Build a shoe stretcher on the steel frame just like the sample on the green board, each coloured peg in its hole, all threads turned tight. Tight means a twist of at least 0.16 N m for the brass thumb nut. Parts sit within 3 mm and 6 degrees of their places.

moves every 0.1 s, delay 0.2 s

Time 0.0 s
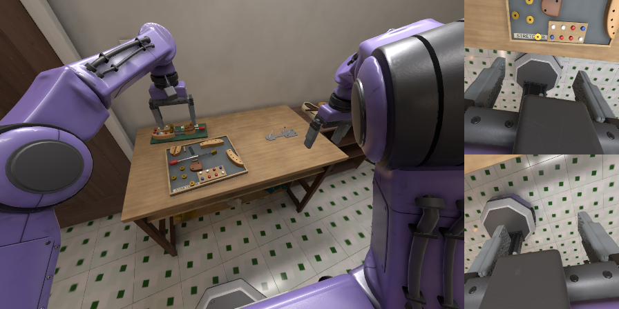C545 R576581348500600500597500522094e537508275 L456571361500600500597500522094e442529279 E487545

hold
B500500494
B500500480
R501500499 L501500500 B500500460
B500500444
R504501499 L504500500 B500500437
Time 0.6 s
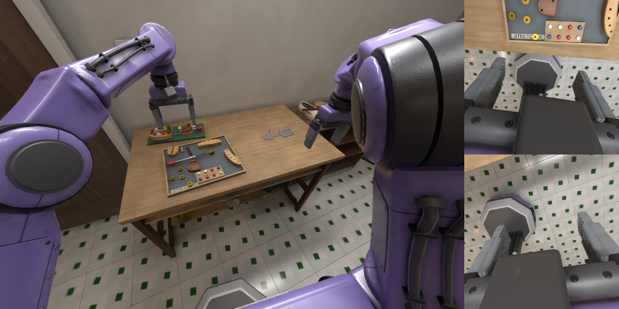C545 R576581348500600500597500522094e538508275 L456571361500600500597500522094e443529279 E487545

B500500440
B500500450
B500500468
R497499500 B502500487
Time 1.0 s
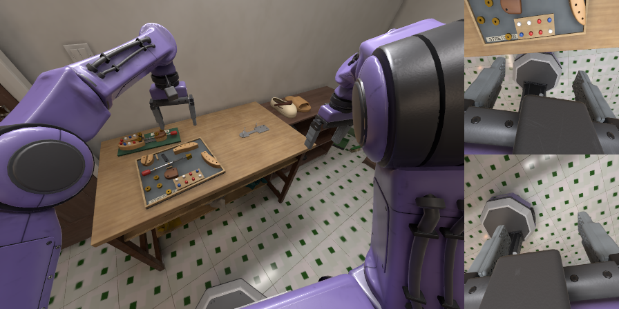C545 R576581347500600500597500522094e537508275 L456571361500600500597500522094e442529279 E487545

R497499501 L497500500 B510500499
B524500502
B539500501
L499503505 B552500500
